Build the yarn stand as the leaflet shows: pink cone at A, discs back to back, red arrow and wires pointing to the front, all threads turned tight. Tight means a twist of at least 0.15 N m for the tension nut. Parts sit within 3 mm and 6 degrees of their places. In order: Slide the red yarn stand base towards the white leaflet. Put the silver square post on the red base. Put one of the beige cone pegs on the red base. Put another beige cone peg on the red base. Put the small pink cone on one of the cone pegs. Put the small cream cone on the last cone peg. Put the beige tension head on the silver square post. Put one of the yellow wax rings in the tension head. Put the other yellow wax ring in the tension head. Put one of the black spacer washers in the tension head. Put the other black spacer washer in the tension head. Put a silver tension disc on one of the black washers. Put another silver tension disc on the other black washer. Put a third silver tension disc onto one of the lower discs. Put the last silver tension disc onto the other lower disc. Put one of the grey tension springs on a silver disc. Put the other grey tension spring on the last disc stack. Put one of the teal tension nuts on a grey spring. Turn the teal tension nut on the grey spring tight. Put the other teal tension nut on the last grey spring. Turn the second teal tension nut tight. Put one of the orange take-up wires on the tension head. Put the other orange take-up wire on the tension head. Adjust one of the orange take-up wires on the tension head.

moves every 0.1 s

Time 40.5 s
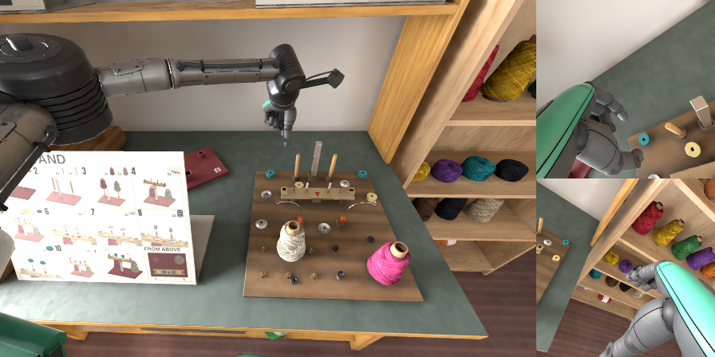C544 R608519284500600499522501598096t515488623i521606624m504606625r487607622l472604602e626528204 L515582376501600494505493400025t515482624i515427625m506457574r490459566l479461559e441523312 E512539

L554487499506509501500t500502500e542497500
L548494499504506501500t501490498i501513497m500500499r500500499l500500499e541500498
L537499499502504500500t500499500i500502500m500500501r500500501l501500500e534503498
L523505500t501491499i501507499m500500499r499500500e521506498
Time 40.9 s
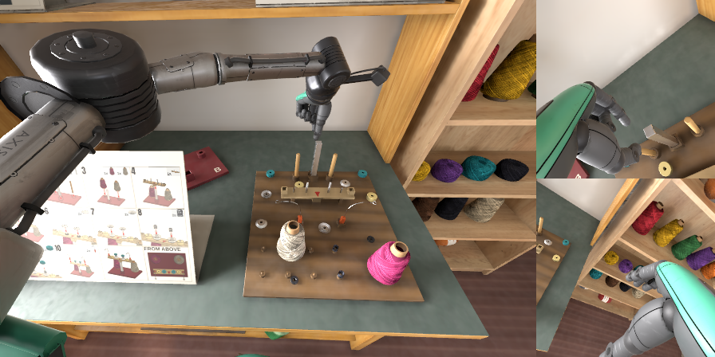C544 R605515288500600499521501598096t515488623i521606624m504606625r487607622l472604602e624524207 L531575378499600499496499400013t515474624i516436624m506457574r490460565l479461559e454519314 E512539

L511507500t499502501i499495501m500500501r500500501l500500501e511504499
L503505500
L500502500501500500500t499503501
Lt500501500
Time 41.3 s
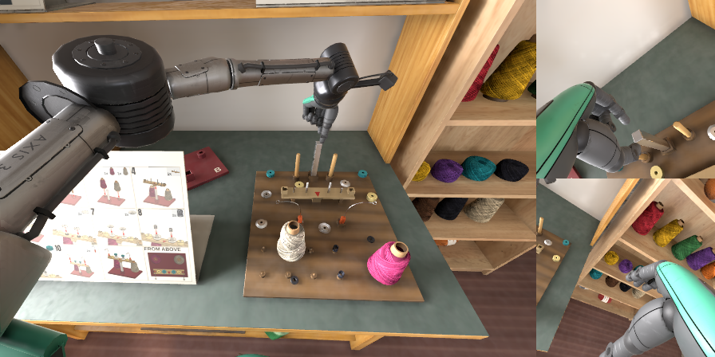C544 R605515288500600499521501598096t515488623i521606624m504606625r487607622l472604602e624524208 L534577379500600499496499400017t515476625i515431625m506457574r490460566l478461560e457520314 E512539

hold
hold
hold
L499505500500499500500
L498512500500498500500
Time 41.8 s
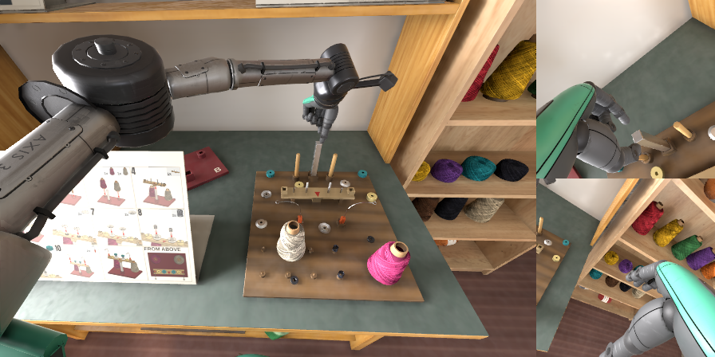C544 R605515288500600499521501598096t515488623i521606624m504606625r487607622l472604602e624524208 L534577379500600500496500400017t515476624i515431625m506457575r490460566l478461560e457521314 E512539

L499518500500498500500
L500520500500498500500
L500518500
L500516500
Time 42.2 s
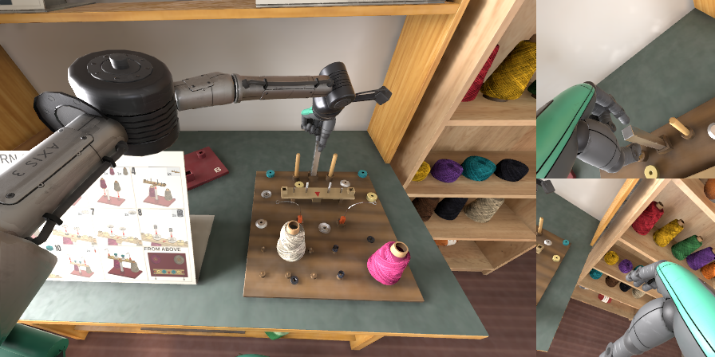C544 R605515288500600499521501598096t515488623i521606624m504606625r487607622l472604602e624524208 L534585378500600499499499400017t515476624i515431625m506457575r490460566l478461560e458524314 E512539

hold
L500504500
L499500500
Lt500495500i500504500
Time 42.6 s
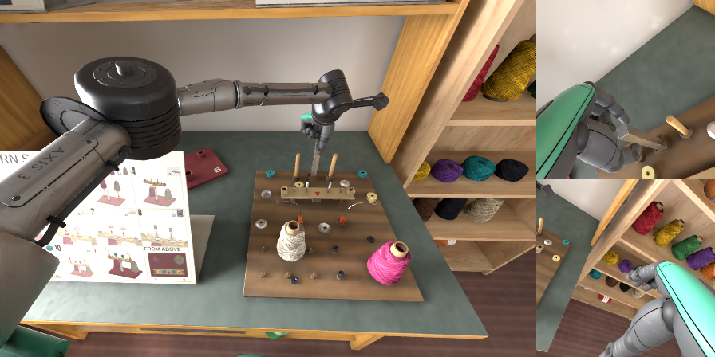C544 R605515288500600499521501598096t515488623i521606624m504606625r487607622l472604602e624524208 L534587379500600500499500400017t515476624i515431625m506457575r490460566l478461560e458526314 E512539

hold
Lt500495500i500504500
Lt500495500i500504500
Li500504500
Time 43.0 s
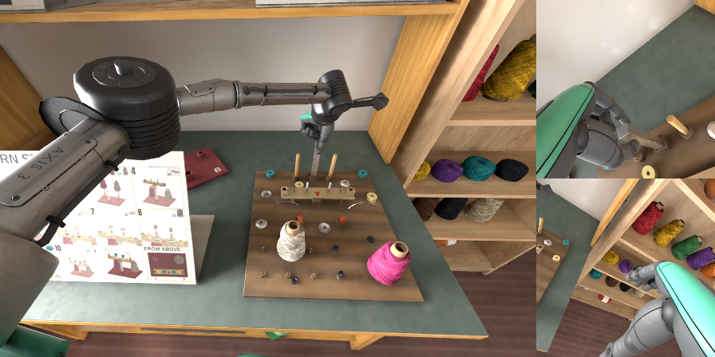C544 R605515288500600499521501598096t515488623i521606624m504606625r487607622l472604602e624524208 L533587379500600500499500400009t515470624i515435625m506457575r490460566l478461560e458526314 E512539

Lt500496500i500504500
Lt500496500i501504500
Lt500496500i501504500
Lt500497499i500504499
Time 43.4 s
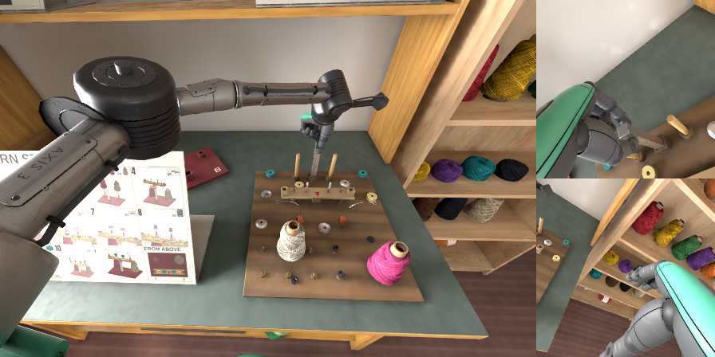C544 R608518284500600499522501598096t515488623i521606624m504606625r487607622l472604602e626528203 L537591375500600500498500400004t515467625i516439626m506457575r490460566l478461560e461529312 E512539

Lt501489496i501511496m500500497r500500498l501500498
Lt502482493i503517493r500500497
Lt502480493i503518493m500500497l501500497
Li503518493m500500497r500500497l501500497
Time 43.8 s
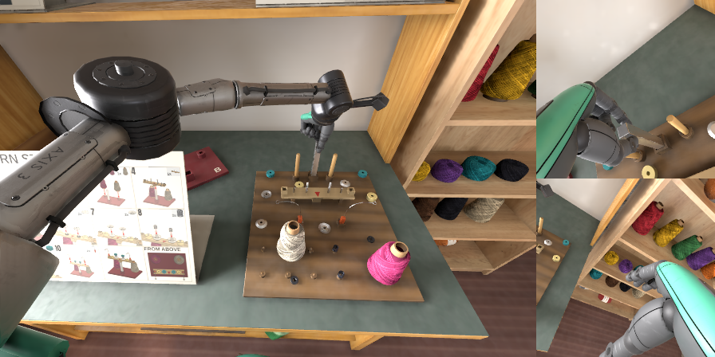C544 R605515288500600499521501598096t515488623i521606624m504606625r487607622l472604602e624524208 L533587379500600500499500400002t515466624i516440625m506457572r490460564l479461558e458526314 E512539

Lm500500497r500500497
Lm500500497l500500498
Lm500500497r500500497l500500498
hold
L500498500m500500497r500500497l500499498
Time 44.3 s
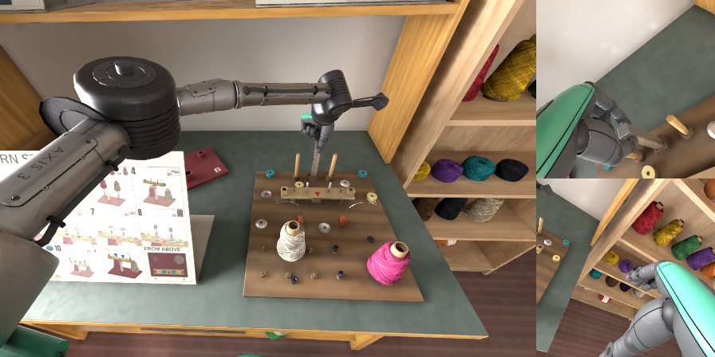C544 R605515288500600499521501598096t515488623i521606624m504606625r487607622l472604602e624524208 L533587379500600500499500400002t515466624i516440625m507456567r491460560l479461554e458526314 E512539

L500494500
L500487500m500500497r499499498l500499498
L500481499
L499476498e497487499
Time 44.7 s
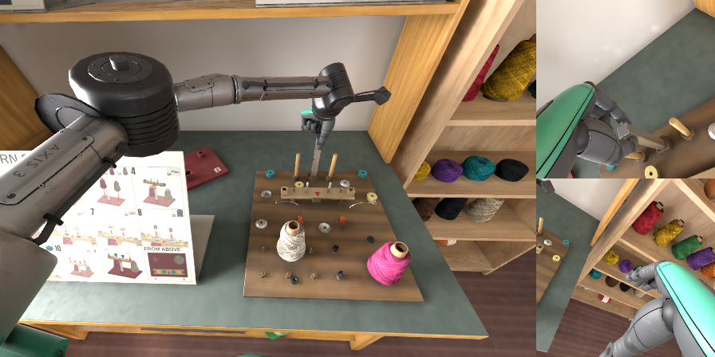C544 R605515288500600499521501598096t515488623i521606624m504606625r487607622l472604602e624524207 L533583379500600500499500400002t515466624i516440625m507456564r490459557l479459552e457524314 E512539

L496472495m500499498r500499499l500499499e492484499
L490469492e484481499
L480469484500498499500e472480500
L470471478500497500500r500499499e462480499
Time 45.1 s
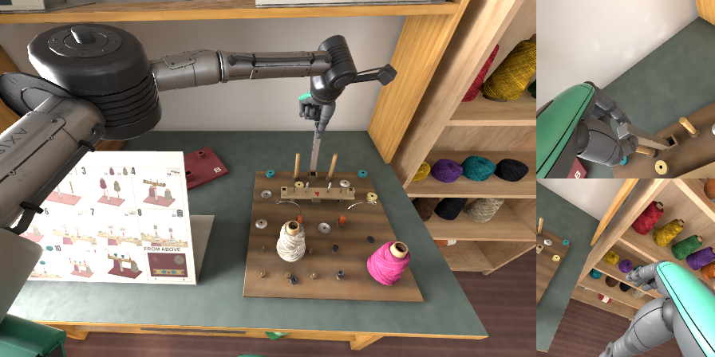C544 R605515288500600499521501598096t515488623i521606624m504606625r487607622l472604602e624524208 L530572375500600500500500400003t515466624i516440625m507455563r490458557l478458551e451517314 E512539

L460477473500495500500e455482497
L454483472499493500500e452486494
L450488474499491500500e453489492
L447493477499490501500e455493490
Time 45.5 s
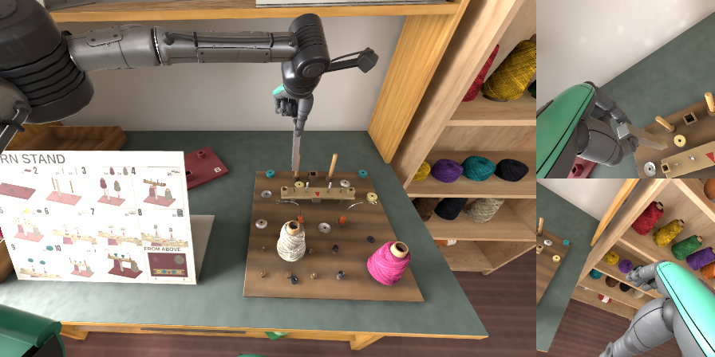C544 R605515288500600499521501598096t515488623i521606624m504606625r487607622l472604602e624524207 L513565365501600501508501400003t515466624i516440625m507455563r490458556l478458551e433511312 E512539

L445495481499489501500e453496487
L443498485499489501500e455499485
L442501490499488500500e457504484
L442503494499488500500e460504482
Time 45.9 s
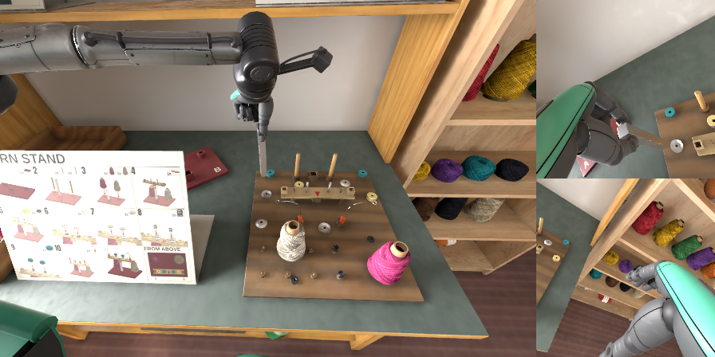C544 R605515288500600499521501598096t515488623i521606624m504606625r487607622l472604602e624524207 L491563359501600501523501403003t515466624i516440625m507455563r490458556l478458551e414510306 E512539

L442503500499488500500
L442505504499488501500
L443506509499488501500
L444508513499489501500
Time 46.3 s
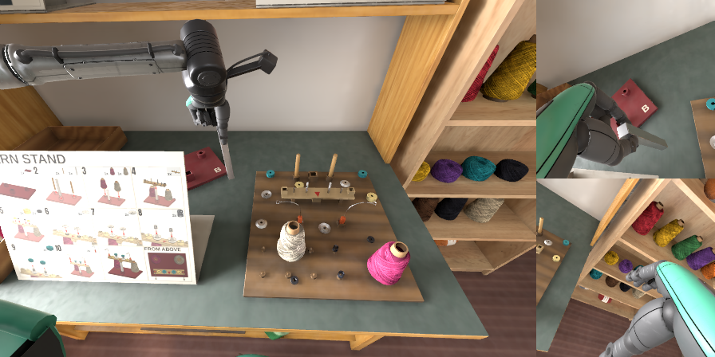C544 R608519284500600499522501598096t515488623i521606624m504606625r487607622l472604602e626528204 L471569358501600500538500407003t515466624i516440625m507455563r490458556l478458551e403518297 E512539

L445508519500489501500e477510483
L447509522500490500500e482507485
L450510526500492500500
L453511528500494500500
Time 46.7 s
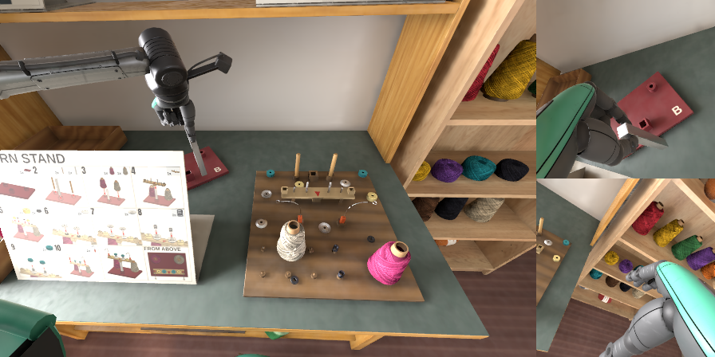C544 R605515288500600499521501598096t515488623i521606624m504606625r487607622l472604602e624524207 L449568367501600500550500413003t515466624i516440625m507455563r490458556l478458551e392517293 E512539

L458513529500496501500
L465513528
L477512521501499501500
L487511513
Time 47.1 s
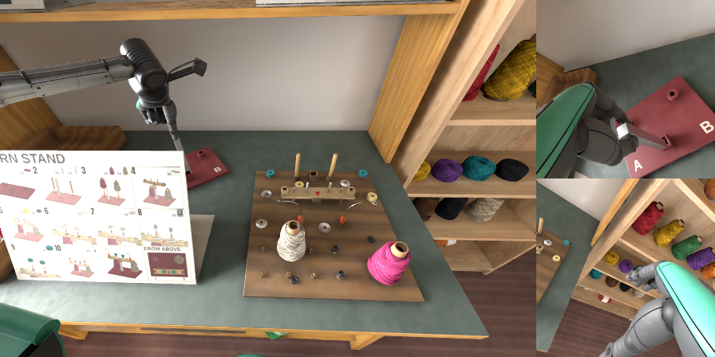C544 R605515288500600499521501598096t515488623i521606624m504606625r487607622l472604602e624524207 L432574379500600500554500416003t515466624i516440625m507455563r490458556l478458551e391521292 E512539

L496506505501500500500
hold
hold
hold
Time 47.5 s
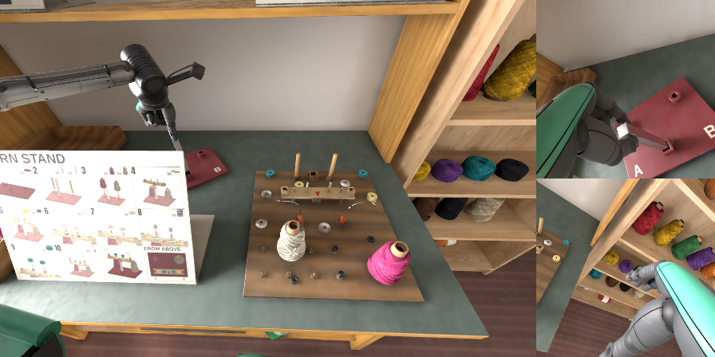C544 R605515288500600499521501598096t515488623i521606624m504606625r487607622l472604602e624524207 L431576381500600500554500416003t515466624i516440625m507455563r490458556l478458551e391521292 E512539

hold
L500500500500498500500
L501499500500494501500
L501500499500493501500e506496506
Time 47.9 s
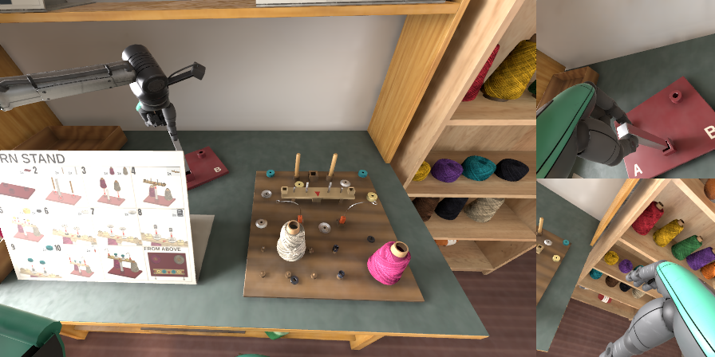C544 R605515288500600499521501598096t515488623i521606624m504606625r487607622l472604602e624524207 L431576381500600500557500418003t515466624i516440625m507455563r490458556l478458551e392521293 E512539

L502502499500495501500
L500505500
L500507500
L499505500
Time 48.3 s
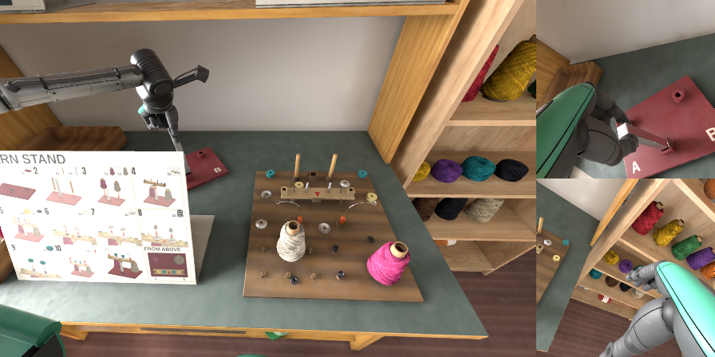C544 R608519284500600499522501598096t515488623i521606624m504606625r487607622l472604602e626528204 L435582379499600500560501420003t515466624i516440625m507455563r490458556l478458551e396525292 E512539

L500503500
L500502500
L501503499
L500504499
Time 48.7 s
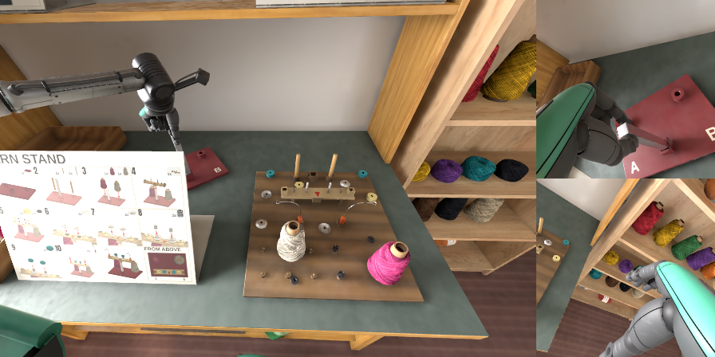C544 R608519284500600499522501598096t515488623i521606624m504606625r487607622l472604602e626528204 L435583379499600500560501420003t515466624i516440625m507455563r490458556l478458551e396525292 E512539

L500505500
L500505500
L500505500
L500505500
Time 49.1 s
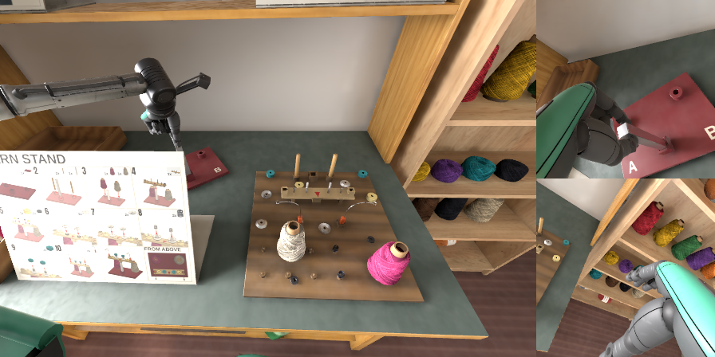C544 R605515288500600499521501598096t515488623i521606624m504606625r487607622l472604602e624525208 L432582381499600500560501420003t515466624i516440625m507455563r490458556l478458551e393522294 E512539

L500506500
L500506500
L500506499
L500505499
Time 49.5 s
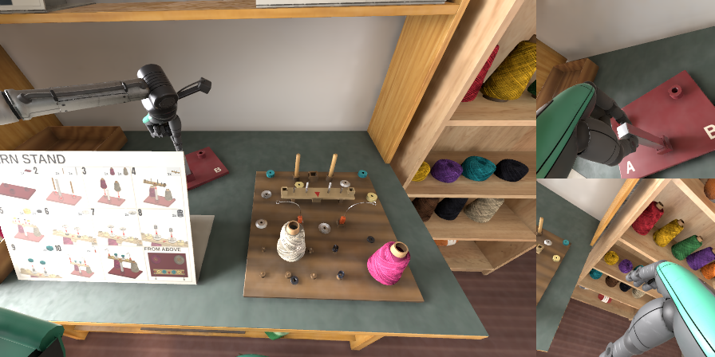C544 R608519284500600499522501598096t515488623i521606624m504606625r487607622l472604602e626528204 L435588379499600500560501420003t515466624i516440625m507455563r490458556l478458551e396527293 E512539

L500505499
L500505500
L500504500
hold
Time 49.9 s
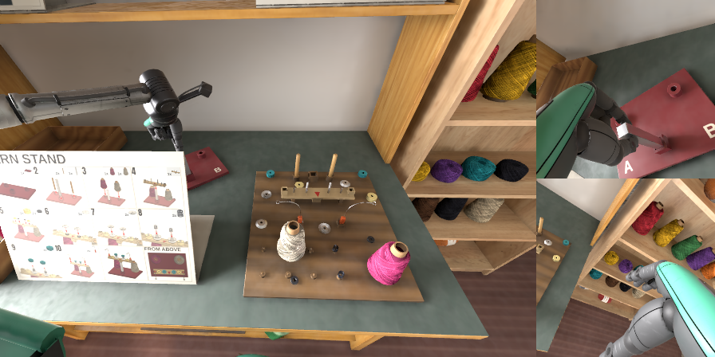C544 R608519284500600499522501598096t515488623i521606624m504606625r487607622l472604602e626528204 L435590379499600500560501420003t515466624i516440625m507455563r490458556l478458551e396527293 E512539

Lt503481493r500499500
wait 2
Lt502489497i502510497
Lt500499500i500501500r500501500
Lt500501500i500499500
Lt500502500i500499500
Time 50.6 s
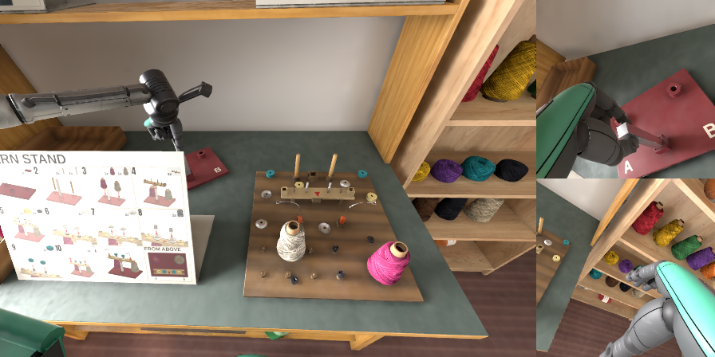C544 R608519284500600499522501598096t515488623i521606624m504606625r487607622l472604602e626528204 L435590379499600500560501420004t515466624i516439625m507455563r490457556l478458551e396527293 E512539

Lt500502500i500498500
Lt500502500i500498500
Lt500505500i499495500m500500502r500501502l500501502
Lm500501507r500501506l500501503
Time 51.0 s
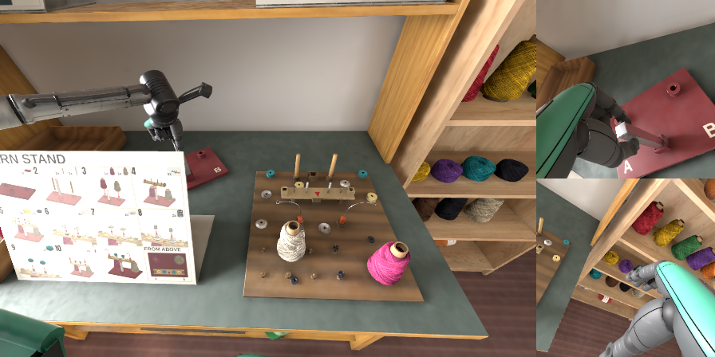C544 R605515288500600499521501598096t515488623i521606624m504606625r487607622l472604602e624525208 L432587381499600500560501420009t515470624i515436625m507455563r490458557l478459551e393524295 E512539

Lm500500506r500501506l501503504
Lm500500503r500501503l501501505
L500499500m500502504r500500502l500500503
L500497500m499502504r500500502l500500503
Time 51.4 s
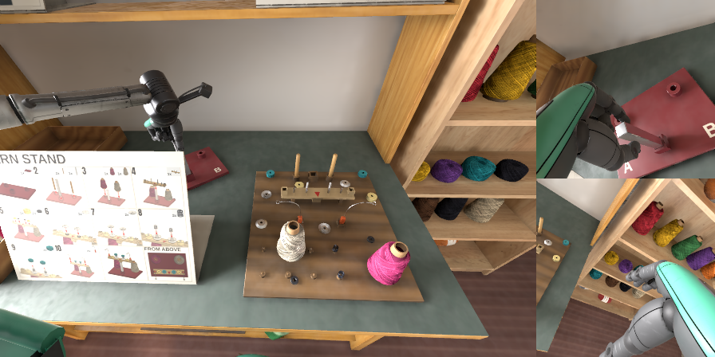C544 R608519284500600499522501598096t515488623i521606624m504606625r487607622l472604602e626528204 L435590378499600500560501420013t515473624i515433625m507456568r490460562l479461556e396527293 E512539

L500495500r500500503
L500494500m500500502l500500502
L500495500m500499502r500500502l500500501
hold
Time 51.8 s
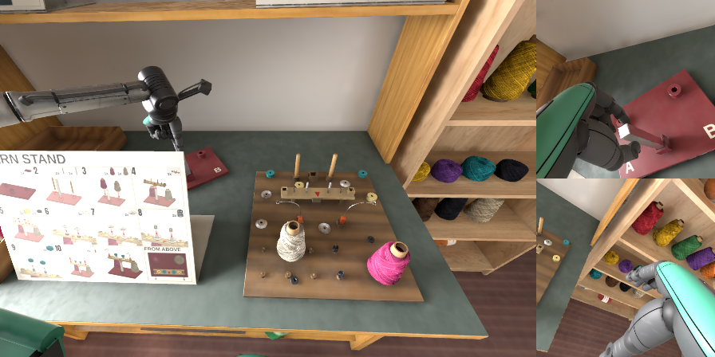C544 R608519284500600499522501598096t515488623i521606624m504606625r487607622l472604602e626528204 L435588379499600500560501420013t515473624i515432625m506458572r490460565l478461559e396527293 E512539

hold
Lm500499501
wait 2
Lt500504501i500496501m500500504
Lt500515502i501484502m499498518
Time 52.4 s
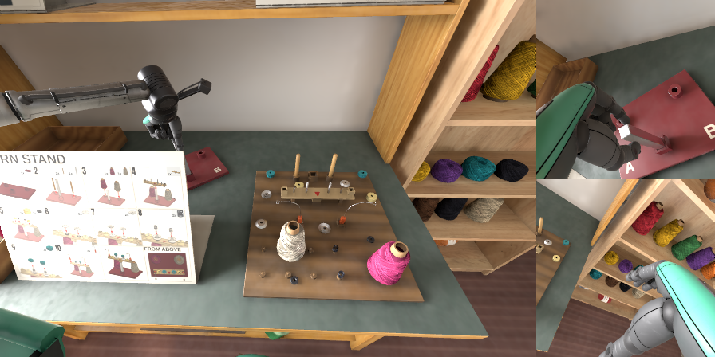C544 R608519284500600499522501598096t515488623i521606624m504606625r487607622l472604602e626528204 L435588379499600500560501420014t515474625i515432626m506457575r490460566l478461559e396527293 E512539

Lt500528501i504472501m498479540
Lt500533498i507469498m498450546
Lt500526497m500442532
Li505488497m500458515
